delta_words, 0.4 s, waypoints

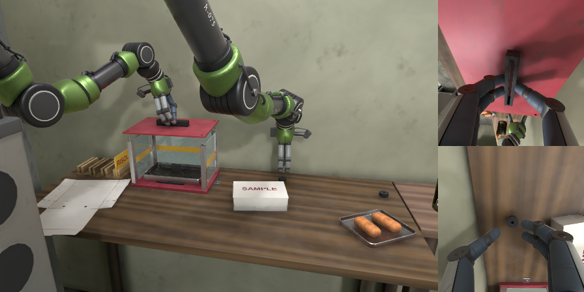R 211 426 1020, 0 100 0, -14 0 -99, 34, tips 0 -26 145, 12 25 146, -12 25 147. L -162 269 1053, 29 95 -11, 25 4 97, 11, tips 0 13 144, 12 -15 146, -12 -15 146. Base. Camera 488, -1 33 94, 100 2 0

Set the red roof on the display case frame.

R up 1 near 1 close 1t500500500i500500500m500500499 L down 8 away 2 tipaway 0 close 11t500470482i500527487m500525488 B500500500
